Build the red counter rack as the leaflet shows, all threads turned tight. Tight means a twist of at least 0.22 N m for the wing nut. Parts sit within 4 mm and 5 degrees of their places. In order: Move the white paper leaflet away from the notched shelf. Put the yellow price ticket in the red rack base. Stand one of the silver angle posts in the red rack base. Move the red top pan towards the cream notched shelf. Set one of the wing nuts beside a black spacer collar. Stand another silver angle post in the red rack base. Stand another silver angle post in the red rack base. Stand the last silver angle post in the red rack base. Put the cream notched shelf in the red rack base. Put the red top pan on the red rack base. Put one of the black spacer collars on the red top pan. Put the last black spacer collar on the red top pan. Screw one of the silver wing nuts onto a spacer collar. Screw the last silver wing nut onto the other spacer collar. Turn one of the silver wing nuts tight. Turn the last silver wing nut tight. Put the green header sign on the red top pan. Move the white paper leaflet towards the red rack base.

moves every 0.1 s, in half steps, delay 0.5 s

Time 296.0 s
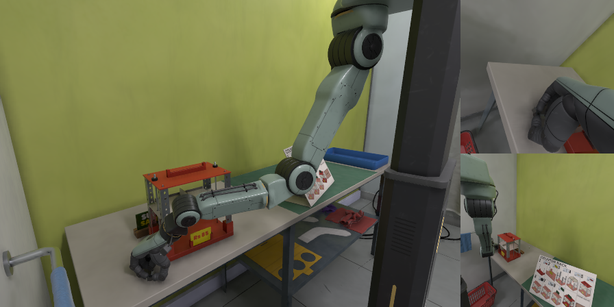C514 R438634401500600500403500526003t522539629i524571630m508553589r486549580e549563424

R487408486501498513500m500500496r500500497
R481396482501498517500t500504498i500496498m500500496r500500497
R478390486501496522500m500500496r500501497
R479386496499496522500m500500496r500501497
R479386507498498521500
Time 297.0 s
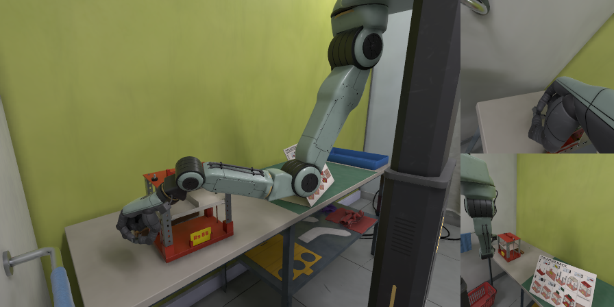C514 R432598398480598500405481523001t522541628i524570630m508553579r486550571e552565424

R511426589501502482500
R518442593504502474500
R519458590505502472500
R517484578503500472500
R516508561501500478500
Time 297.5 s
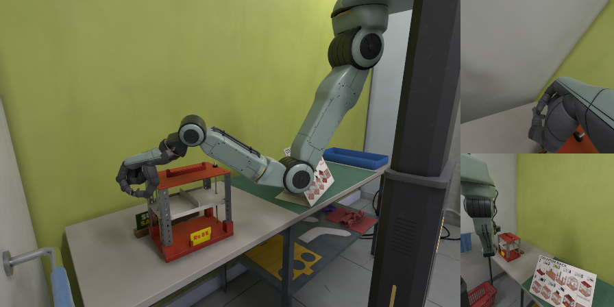C514 R429569412474596497406475524002t522540628i524569630m508554576r486551568e548563428

R508522533501500487500
R502524510
R500516500
R501508497
hold
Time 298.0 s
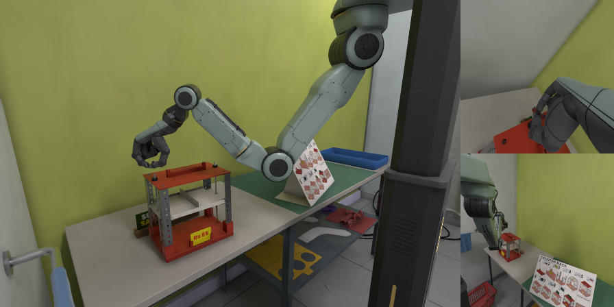C514 R435558435496600499403496525002t522540628i524569630m508554576r486551567e535556436

hold
hold
hold
hold
hold
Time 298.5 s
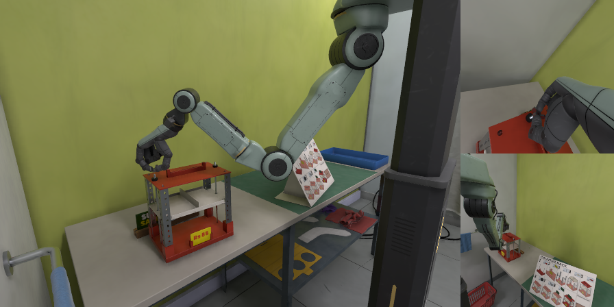C514 R436562438500600500403500525002t522540628i524569630m508554576r486551567e535557438

R498498501
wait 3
R500500500501500502500
R500502500502500504500
R500504500502500505500
R500506500501500508500
R500506500
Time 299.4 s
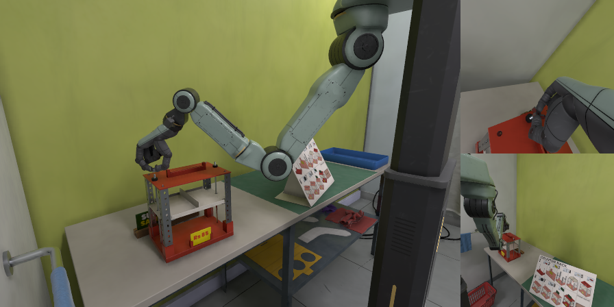C514 R436562438500600500403500525002t522540628i524569630m508554576r486551567e535556438

R502506499
R500508500
R500510500
R500508500
R500508500
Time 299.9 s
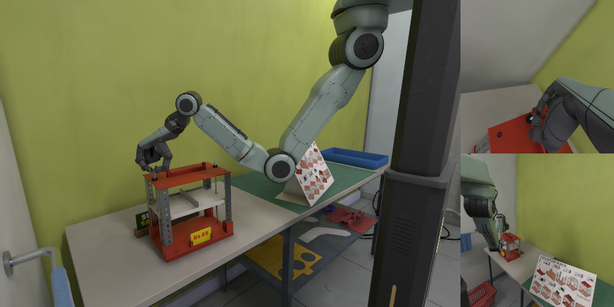C514 R435563438495600501403495525002t522540628i524569630m508554576r486551567e538558437

R500508500
R500510500
hold
hold
hold
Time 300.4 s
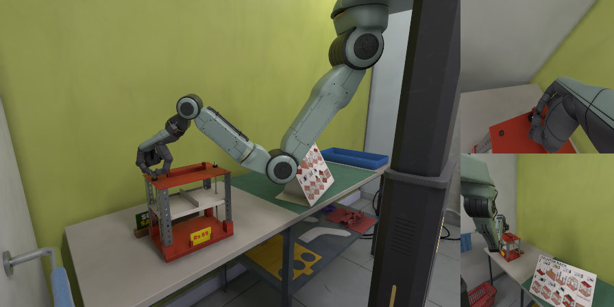C514 R435565438495600501403495525002t522540628i524569630m508554576r486551567e539559437

Rt501503499i501497499
Rt500501500i500499500
Rt500499500i500501500
hold
Rt500499500
Rt500499500i500501500
Rt500497500i499503500
Rt500493500i499509500m500499504r500499503
Rt500493501m500498508r500499506
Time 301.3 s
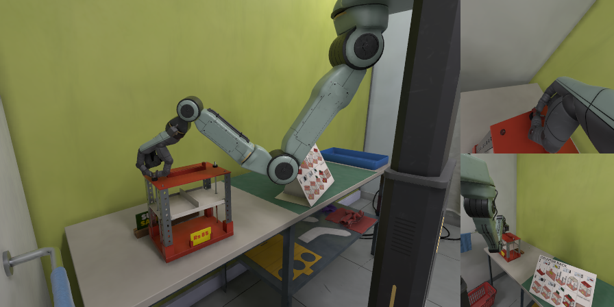C514 R435567438495600501403495525004t522539629i525570630m508554576r486551567e540560437

Rt500497500i499506500m500498509r500499507
R500498500m500500507r500499507
R500478500m500501506r500499506
R500456504501500502500t500501500r500498505
R493442529503494512500
R486442561507486521500m500500501
R479460590510478528500
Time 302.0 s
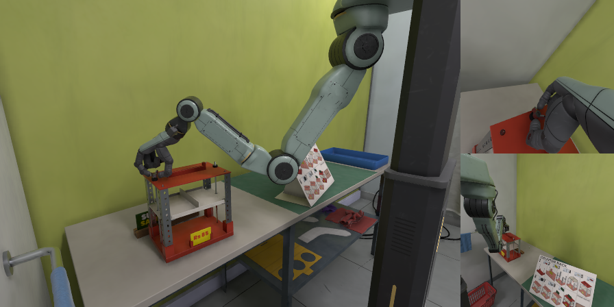C514 R435567438495600501403495525014t522532629i523579630m508552583r486550573e540560437

R474482608513474534500
R473498615514476531500
R472506618514478522500
R469514617512478512500
R466518616509480505500
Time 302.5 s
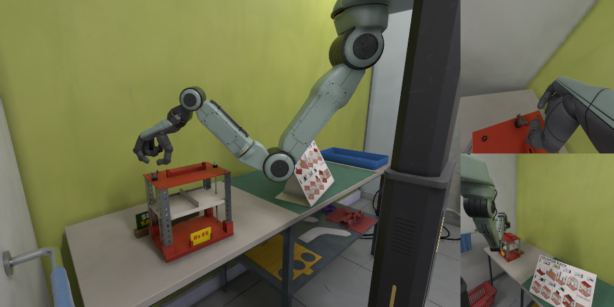C514 R433555444486599503403486519014t522533629i523580631m508552589r486548580e537558440

R467522613506480495500
R472524609504482485500
R476520594501484482500
R482516576498486481500
R486514567497488479500
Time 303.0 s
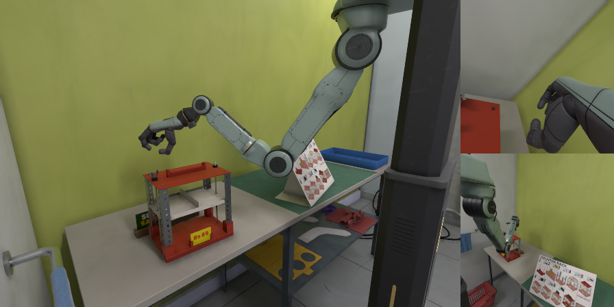C514 R424554476463593509407464493014t522533629i523580631m508552589r486548580e541559456

R489512564498488481500
R493510558498490481500
R497510552499492483500
R497508547497492484500
R500508544498492486500
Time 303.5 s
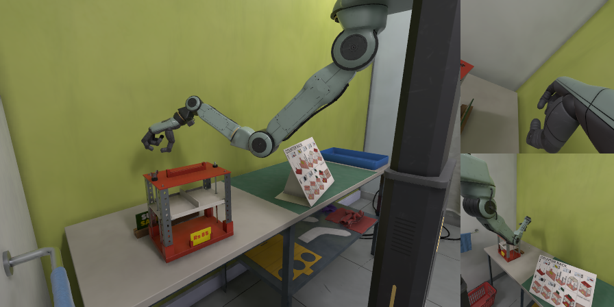C514 R417560503474596505406476477014t522533629i523580631m508552589r486548580e529545474

R502506539501492487500
R506504528500496489500
R506500517499498494500
R503502507
hold
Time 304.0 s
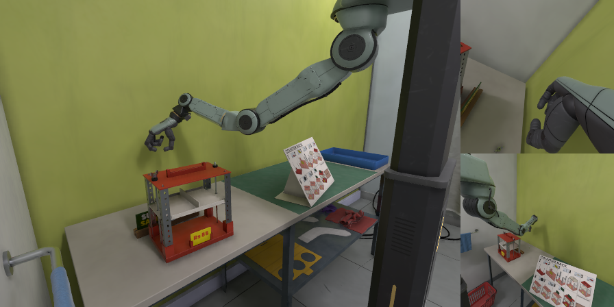C514 R416564519492600501406492468014t522533629i523580631m508552589r486548580e519525487

hold
hold
R500502500
R500510500e500512500
R500520500e500522500
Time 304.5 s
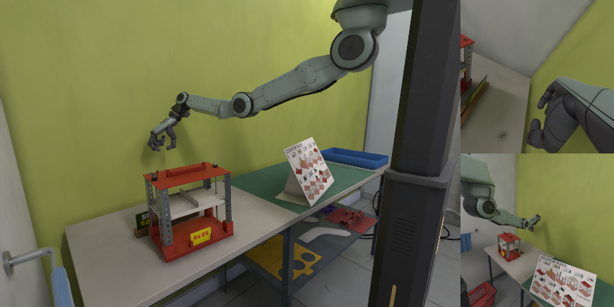C514 R418565526500600500407500463014t522533629i523580631m508552589r486548580e515511493

R500528500e500530500
R500536500e500536500
R500544500e500540500
R500550500e500542500
R500548500e500542500
R500542500e500542500
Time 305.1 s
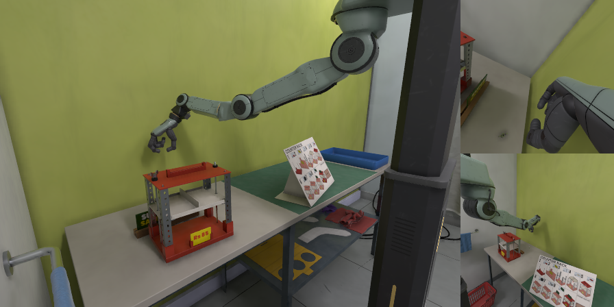C514 R418567526500600500407500463014t522533629i523580631m508552589r486548580e515514493

R500540500e500542500
R500540500e500542500
R500540500e500542500
R500542500e500542500
R500542500e500542500
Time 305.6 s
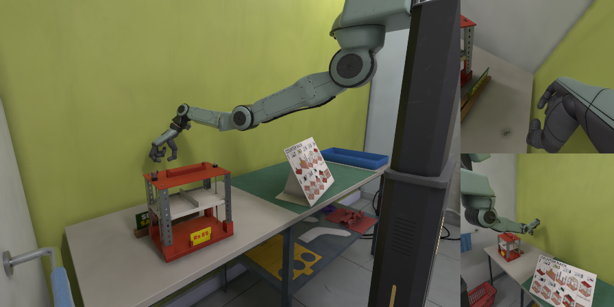C514 R418580526500600500407500464014t522533629i523580631m508552589r486548580e515525493

R500540500e500542500
R500540500e500542500
R500542500e500542500
R500542500e500542500
R500542500e500544500
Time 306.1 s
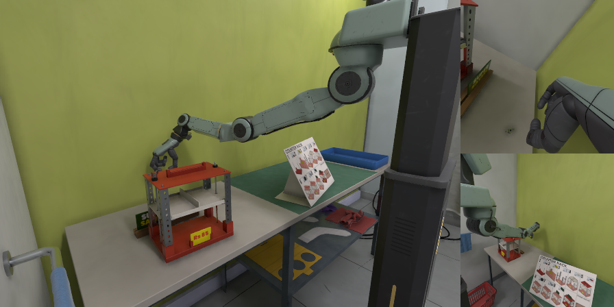C514 R418591526500600500407500464014t522533629i523580631m508552589r486548580e515537493

R500540500e500544500
R500542500e500544500
R500544500e500544500
R500544500e500544500
R500544500e500544500
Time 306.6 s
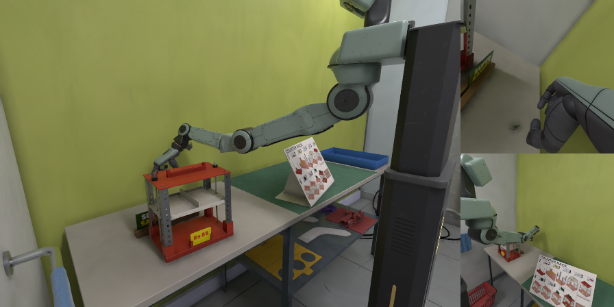C514 R418603526500600500407500464014t522533629i523580631m508552589r486548580e515549493

R500544500e500544500
R502542499e500544500
R500536500e500542500
R500528500e500540500
R500520500e500528500
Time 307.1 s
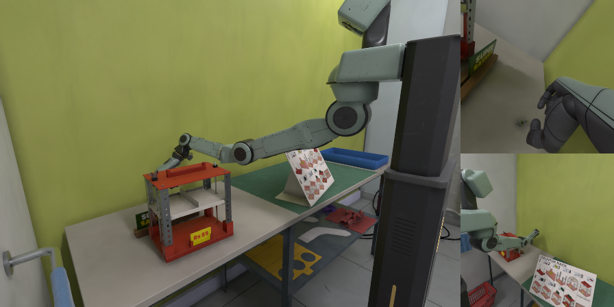C514 R417615526500600500407500463014t522533629i523580631m508552589r486548580e515561493

hold
hold
hold
hold
R500506500
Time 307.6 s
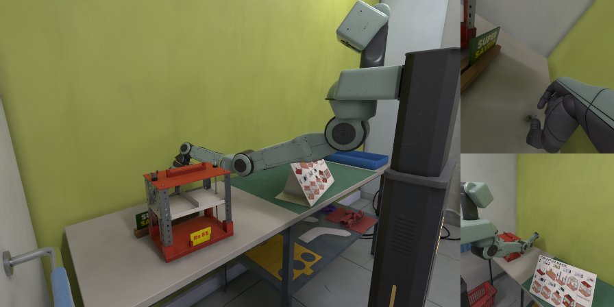C514 R418626526500600500407500463014t522533629i523580631m508552589r486548580e515573493

R499516498
R499526498500498500500
R501532497
R500528500
R500520500
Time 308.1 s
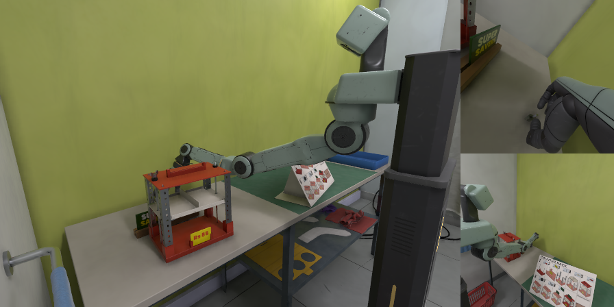C514 R418627526500600500407500464014t522533629i523580631m508552589r486548580e515574493

R500510500
R500506500
hold
hold
Rt500503500i500497501
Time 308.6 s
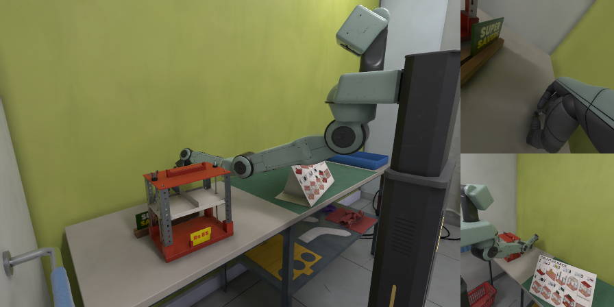C514 R417633525500600500407500463014t522533629i523580631m508552589r486548580e515574493

R500504500501502497500t500505500i500496501
Ri500495501
R503504501i501495500
Ri501495500
Rt500501500i501495500
Rt500502500i500495501
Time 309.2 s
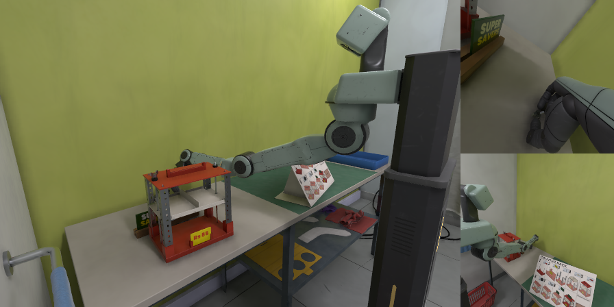C514 R417634525500600500407500463012t522534629i523578630m508552589r486548580e515574493

Rt500503500i500496501
Rt500499499i499500500
Rt500501498i500499498m500500499r500501499
Rt501503498i501497498m500500496r500500496
R500500500
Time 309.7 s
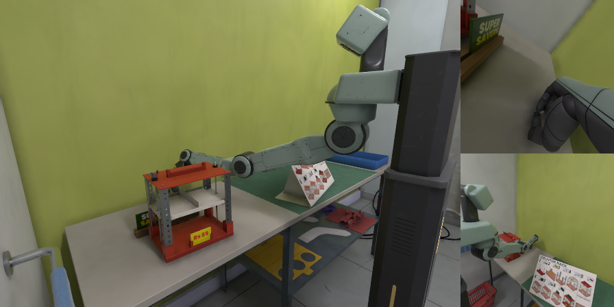C514 R417635525500600500407500464004t522538629i525571630m508552589r486548580e515573493

R500492500t500504499m500500496r500500496e500490500
R500482500i500496499m500500496r500500497e500480500
R500474500i500497499m500500496r500500497e500472500
R500468500t500502500i500498500m500500496r500501497e500468500
R500462500t500501500m500501497e500464500
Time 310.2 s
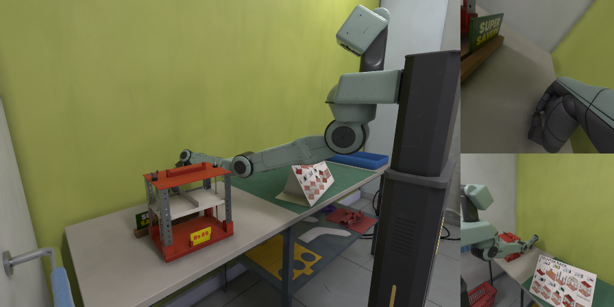C514 R417635525501600500407501464002t522539628i525569629m508552587r486548577e515574493

R500456500m500500499e500462500
R500450500m500500501r500501500e500462500
R500452500e500462500
R502460499e500462500
R502460499e500458500
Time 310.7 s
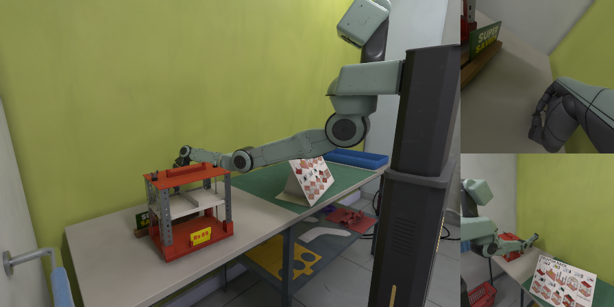C514 R417628525501600500407501463002t522540629i524569631m508553581r486549572e515568493

R500456500e500456500
R500460500e498456501
R500462500m500500501r500500501e500458500
R500460500e500460500
R500460500e500460500
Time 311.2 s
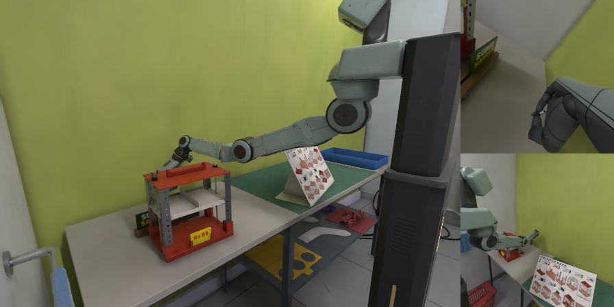C514 R418616525501600500407501463003t522539629i524569631m508553581r486550572e515557493

R500458500e500460500
R500460500e500462500
R500462500e500462500
R502462499e500460500
R500458500e500458500
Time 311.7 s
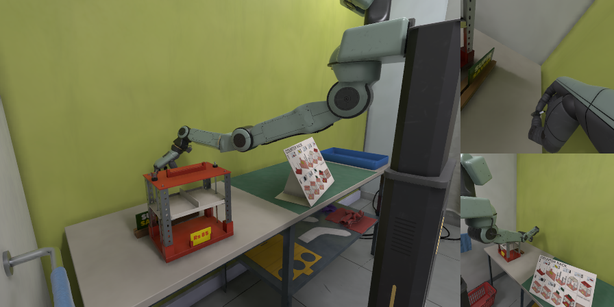C514 R417604525501600500407501463003t522539629i524569631m508553582r486550573e515546493

R500458500e500460500
R500462500e500462500
R500464500e500462500
R500462500e500462500
R500462500e500462500
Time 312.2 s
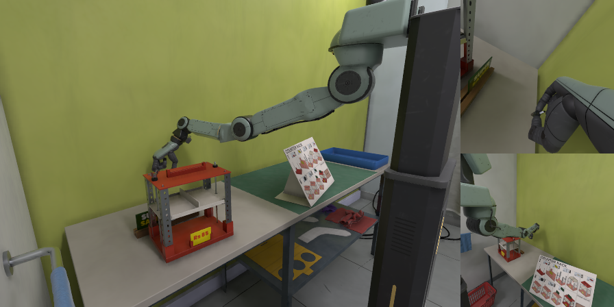C514 R417593525501600500407501463003t522539629i524569631m508553582r486550573e515535493

R502462499e500462500
R502460499e500460500
R500458500e500456500
R500458500e500456500
R500456500e500456500
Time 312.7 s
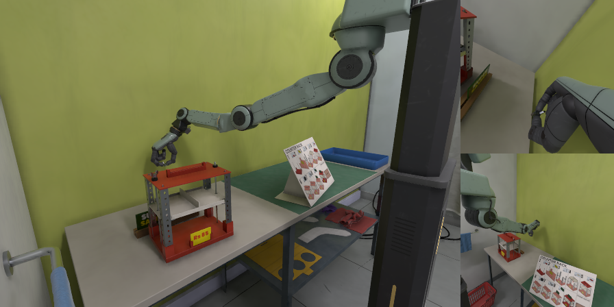C514 R417582525501600500407501463003t522539629i524569631m508553582r486550573e515524493

R500458500e500456500
R500458500e500456500
R500456500e500458500
R500458500e500460500
R500460500e500460500
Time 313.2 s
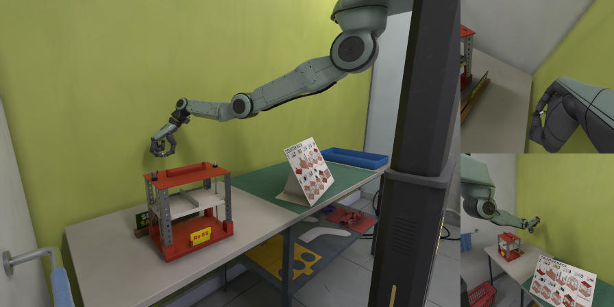C514 R417571525501600500407501463003t522539629i524569631m508553582r486550573e515512493

R500460500e500460500
R500460500e500460500
R500464500e500460500
R502470499e500460500
R500476500e500466500
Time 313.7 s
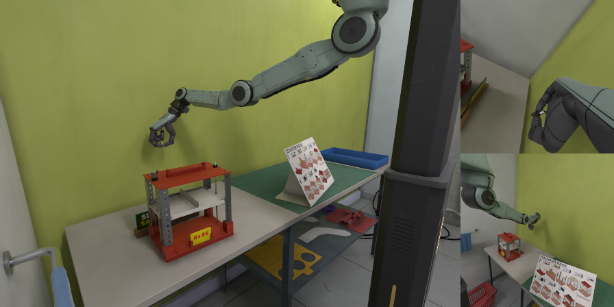C514 R417559525501600500407501463003t522539629i524569631m508553582r486550573e515500493

R500484500e500478500
R500490500
R500496500
hold
hold
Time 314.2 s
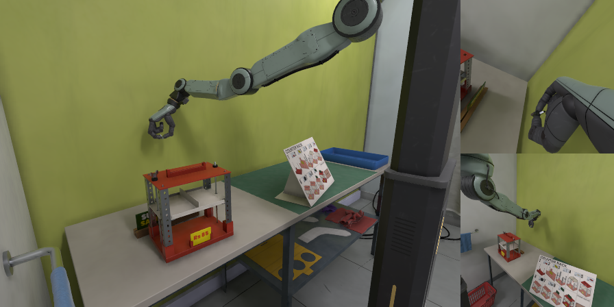C514 R418549525501600500407501463003t522539629i524569631m508553582r486550573e515489493

hold
R501500497499506503500
R503500492499512507500
R510502487500516509500
R513500485500516509500i501497498
R517500484500518509500t501503499m500500499r500500499
